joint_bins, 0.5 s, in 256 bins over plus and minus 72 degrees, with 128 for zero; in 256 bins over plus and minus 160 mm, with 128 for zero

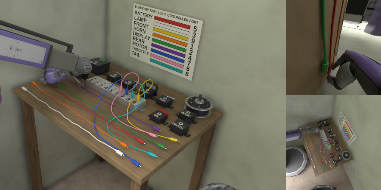R joints -19 63 155 54 -103 161, 458 332 18, -11 86 -50, -99 -13 -1, 5, tips 15 30 122, 15 65 123, 6 36 87, -9 31 78, -19 32 71. Torso joints 697. Base. Camera -42 -892 663, 61 63 -48, 75 -66 9

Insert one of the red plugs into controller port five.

128 127 131 128 129 127 1 128 132 128 128 126 128 128 128 128 128 128 128 128 128 128 128 128 128 128
